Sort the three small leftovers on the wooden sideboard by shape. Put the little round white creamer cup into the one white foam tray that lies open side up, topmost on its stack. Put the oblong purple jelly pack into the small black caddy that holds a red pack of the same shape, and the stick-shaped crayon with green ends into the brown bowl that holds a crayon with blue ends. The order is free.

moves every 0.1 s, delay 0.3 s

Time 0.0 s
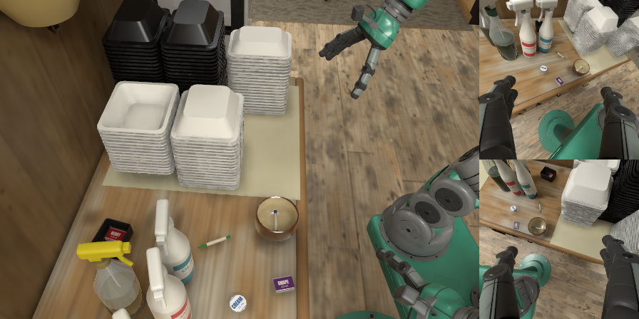C549 R557631428446583485474500596126t500425646i512574647m488574647e644578398 L546642304451569553556478580126t500575645i512426647m488426647e640588248

hold
R498506494500500499500t500506500i500494500m500494500
R494515483501501497500t500512500i500489500m500489500
R490523473501501496500i500489500m500489500
R489529465501501495500t500510499i500489499m500489499
R488533461501501494500t500507500i500489500m500489500
R487533461501501495500t500506500i500489500m500489500
R487534460501501495500t500505500i500488500m500488500
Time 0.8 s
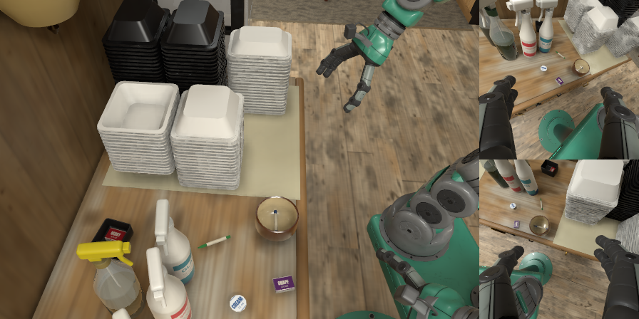C549 R554639419450585486475501597109t500436646i512563647m488563647e641578393 L546642304451569553556478580126t500575645i512426647m488426647e640588248

R487533461501501495500t500506500i500489500m500489500
R488533461501501494500t500507500i500489500m500489500
R487530463501501495500t500508500i500488500m500488500
R488531464500501495500t500509500i500488500m500488500
R488531463500501495500t500509500i500490500m500490500
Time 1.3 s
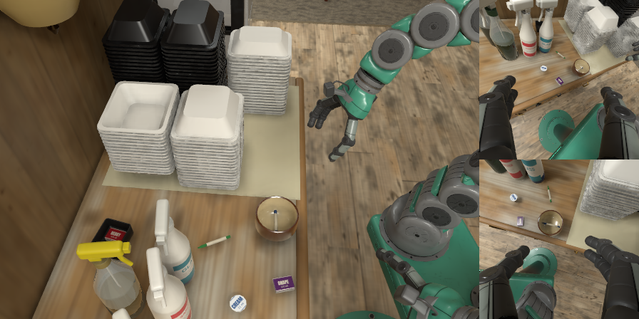C549 R547657398459590489477501597084t500445646i512546647m488546647e631581378 L546642304451569553556478580126t500575645i512426647m488426647e640588248

R487530463501501495500t500509500i500495500m500495500
R487531462501501495500t500509500i500497500m500497500
R488533461501501494500t500511500
R488534460501501494500t500504499i500494499m500494499
R487534460501501495500t500501500i500499500m500499500
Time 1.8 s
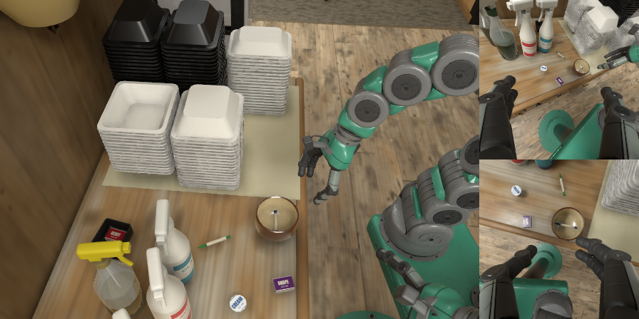C549 R539674379468594492479501598058t500458646i512533647m488533647e619586366 L546642304451569553556478580126t500575645i512426647m488426647e640588248

R487533461501501495500t500501500i500499500m500499500
R487533463501502495500t500503500i500502500m500502500
R489530466501502495500
R491526470500501496500
R492520475500500497500
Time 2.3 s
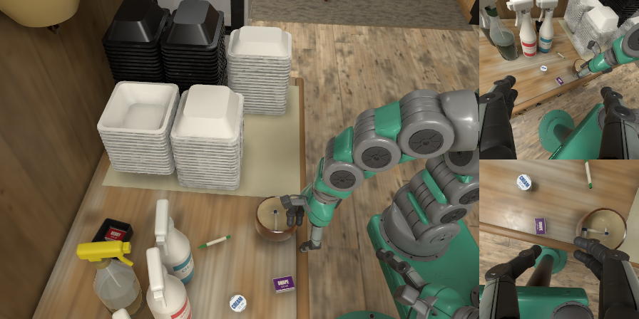C549 R532693358478598496482500598049t500464646i512530647m488530647e604594352 L546642304451569553556478580126t500575645i512426647m488426647e640588248

R494515483500500498500
R497507491
hold
hold
R498511500
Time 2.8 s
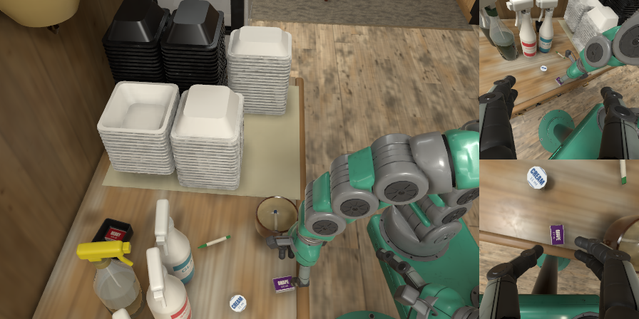C549 R528704345484599498484499599048t500467645i512532646m488532646e592601340 L546642304451569553556478580126t500575645i512426647m488426647e640588248

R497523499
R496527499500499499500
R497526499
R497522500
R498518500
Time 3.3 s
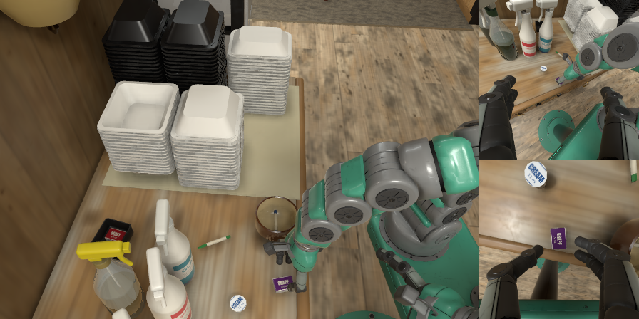C549 R527711344485599498483500599048t500467645i512532646m488532646e589603340 L546642304451569553556478580126t500575645i512426647m488426647e640588248

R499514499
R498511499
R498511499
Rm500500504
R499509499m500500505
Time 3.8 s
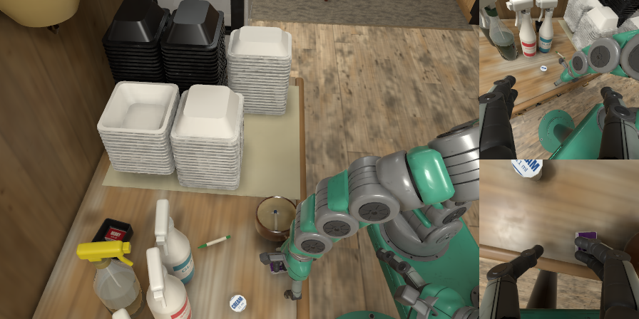C549 R526719344485599499483499598048t500467645i512532646m488532644e582606340 L546642304451569553556478580126t500575645i512426647m488426647e640588248

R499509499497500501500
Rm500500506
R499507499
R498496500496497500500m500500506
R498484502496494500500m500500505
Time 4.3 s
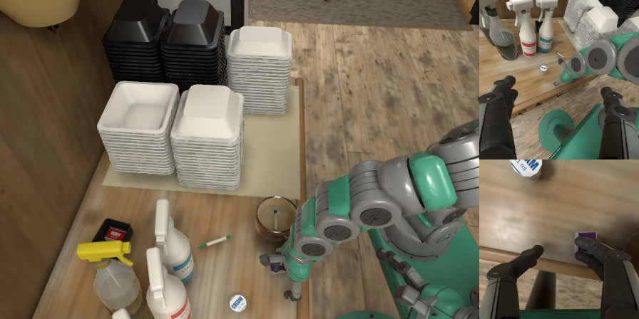C549 R526719344485599500483497598048t500467645i512532646m488532644e582607338 L546642304451569553556478580126t500575645i512426647m488426647e640588248

R499479505497489500500m500499501
R499480506498485499500m500499498
R499486507499483498500m500499497
R498490507499482499500
R498493507499482500500
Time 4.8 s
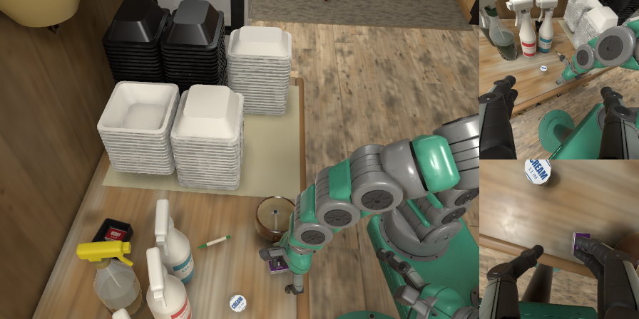C549 R525713345486599496471500596048t500467645i512532646m488532649e583603342 L546642304451569553556478580126t500575645i512426647m488426647e640588248

R498494507499482500500
R498495507500482499500
R498496506500482499500
R498497506499482500500
R498498507498482500500
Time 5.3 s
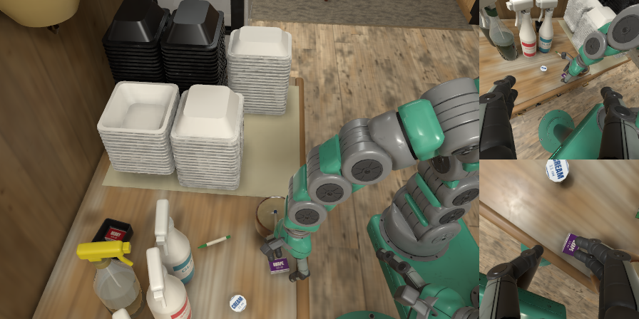C549 R525708349490599490441502581048t500467645i512532646m488531647e579597354 L546642304451569553556478580126t500575645i512426647m488426647e640588248

R499498507498482500500
R499498507499482500500
R499498507499482500500
R499499507498483501500
R499499507498483501500
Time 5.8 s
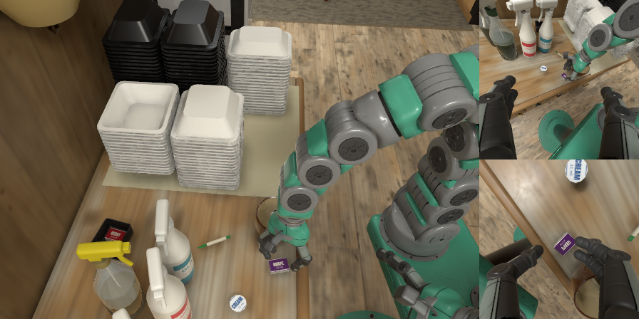C549 R524706352495599485417504556048t500467645i512532646m488531647e574594365 L546642304451569553556478580126t500575645i512426647m488426647e640588248

R499499507498482501500
R499499507498482501500
R499499507497482501500
R499498507497483501500
R498498507497483501500
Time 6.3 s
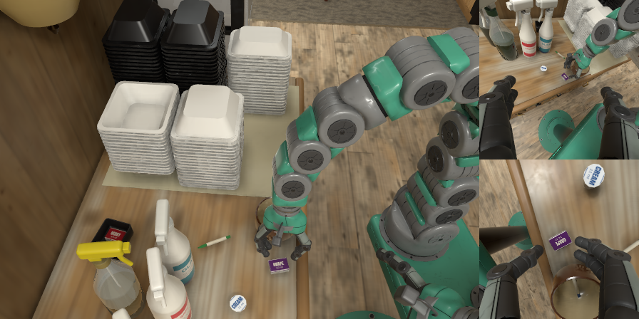C549 R523706356498598481403504525048t500467645i512532646m488531647e570594376 L546642304451569553556478580126t500575645i512426647m488426647e640588248

R498499506498484502500
R498499505498486502500
R498498504498489501500
R498499504498492501500
R499500502499495501500
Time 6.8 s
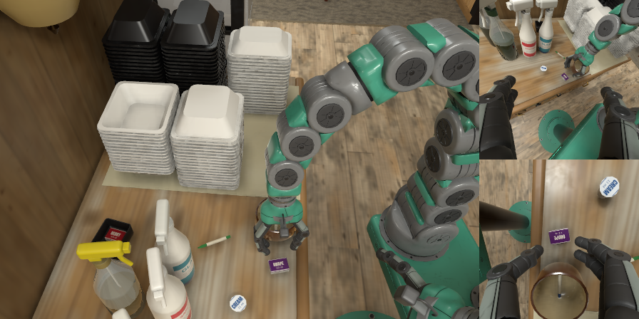C549 R523705359503597476400502494048t500467645i512532646m488531647e566594387 L546642304451569553556478580126t500575645i512426647m488426647e640588248

hold
hold
R501511497t500497500i500503500m500504500
R501522494t500493500i500507500m500507500
R501525493m500507500
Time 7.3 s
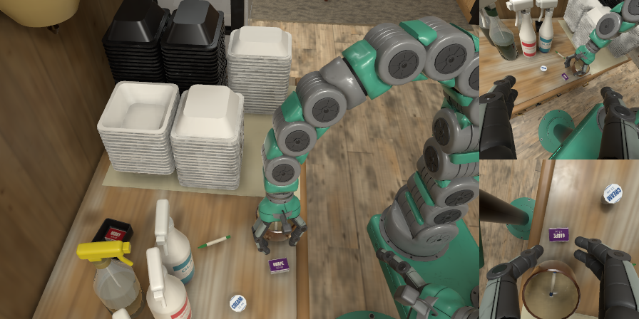C549 R523705361504597474401500483048t500467645i512532646m488531647e565595392 L546642304451569553556478580126t500575645i512426647m488426647e640588248

R502524493
R501522494
R501518496500501500500
R502514497
R501510497
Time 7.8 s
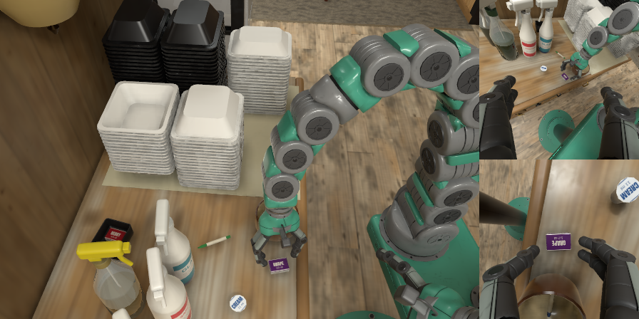C549 R523716357504597474401500483060t500461645i512538646m488538647e560600390 L546642304451569553556478580126t500575645i512426647m488426647e640588248

R499505498
hold
hold
hold
Rt500505500i500495500m500495500
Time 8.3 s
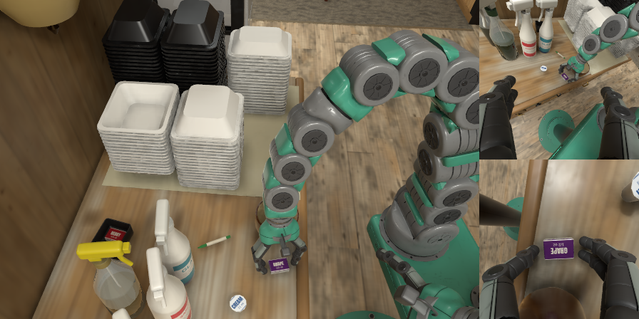C549 R523721356504597474401500484061t500460645i512538646m488538647e556604389 L546642304451569553556478580126t500575645i512426647m488426647e640588248

hold
Rt500505500
Rt500505500i500495500m500495500
Rt500505500i500495500m500495500
Rt500505500i500495500m500495500
Rt500505500i500495500m500495500
Rt500499500i500499500m500500499
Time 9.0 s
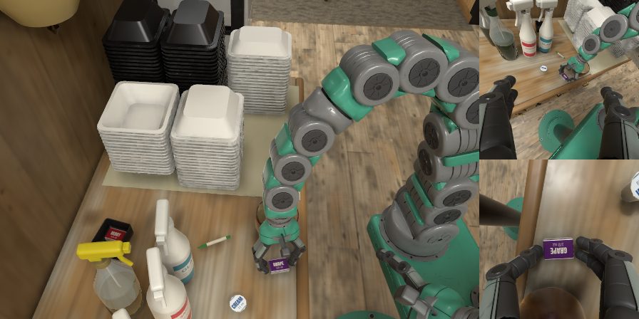C549 R523721356504597474401500484050t500466646i512533646m488533647e556604389 L546642304451569553556478580126t500575645i512426647m488426647e640588248

Rt500503499i500498499m500497499
Rt500505498i500497499
Rt500506499i500498500
hold
Ri500497500m500496500
Rt500504499
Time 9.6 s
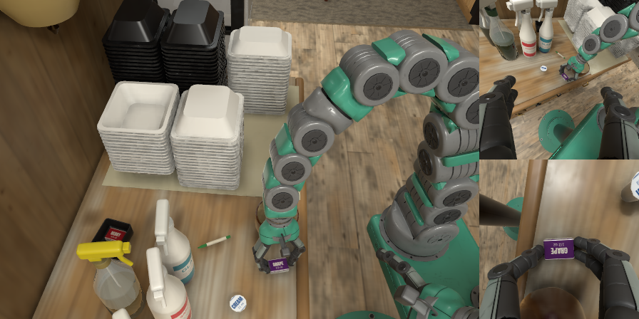C549 R523721356504597474401500484045t500469645i512530646m488530646e556604389 L546642304451569553556478580126t500575645i512426647m488426647e640588248

hold
R499497500
R498491501
R496485501
R495480500
R495478500
R496479501
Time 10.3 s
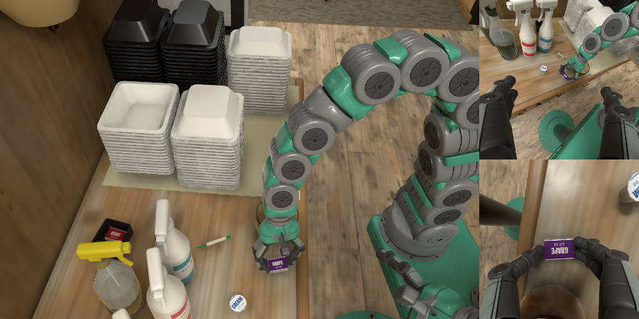C549 R523720356504597474401500484044t500469645i512529647m488531647e557603389 L546642304451569553556478580126t500575645i512426647m488426647e640588248

R497485501
hold
R499499499
hold
R500500500
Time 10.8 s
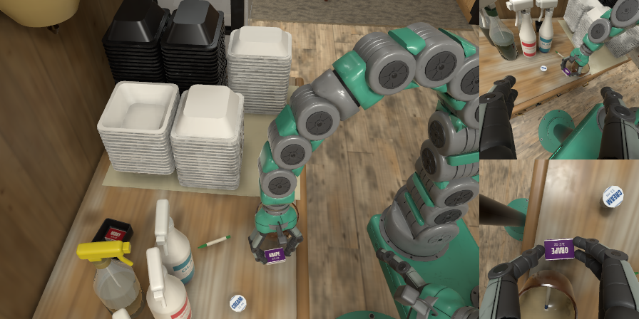C549 R520709357504597474401500484043t500469645i512529646m488531647e561598389 L546642304451569553556478580126t500575645i512426647m488426647e640588248

R496495504500502500500
R488487509501508499500
R481480514502513499500
R477476517503516499500
R475474517503517498500
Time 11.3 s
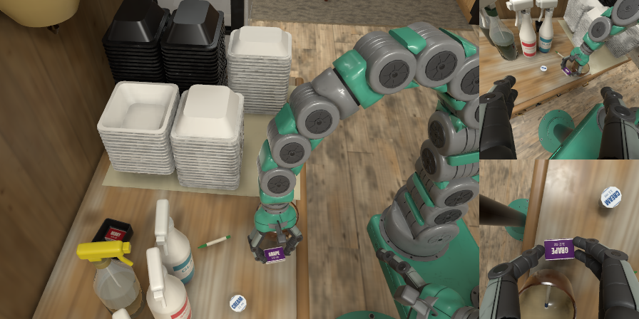C549 R520708357504597474401500485043t500469645i512528646m488531647e561597389 L546642304451569553556478580126t500575645i512426647m488426647e640588248

R473474517502517499500t500504500m500494499
R474476516502518499500
R473476516502518499500
R473478515502518499500
R473479514501518500500
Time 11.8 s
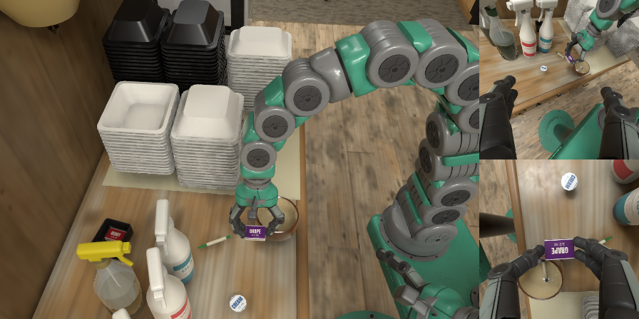C549 R507695366500597478401503514043t500469645i512528646m488531647e560592388 L546642304451569553556478580126t500575645i512426647m488426647e640588248

R474481513501518500500
R474482512501518499500
R475485510501518499500
R474485510501518501500
R475487509501518501500
